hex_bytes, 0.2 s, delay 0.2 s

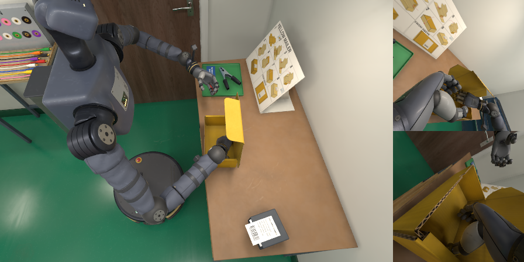R 112 1024 494, 44 90 2, -5 0 100, 70, tips 15 4 124, 21 90 125, 4 89 125, -13 90 121, -27 92 108. L 25 846 736, 7 1 -100, -94 -33 -7, 44, tips 15 -17 124, 21 -76 125, 4 -76 125, -12 -77 122, -28 -79 110. Base. Camera 1901, -3 86 51, 100 4 0

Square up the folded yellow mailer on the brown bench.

8268217167ED8067D744E8008008008008008008008008008008008008008008007AB83777F7DA695A0F89D800800800800800800800800800800800800800800800800800800
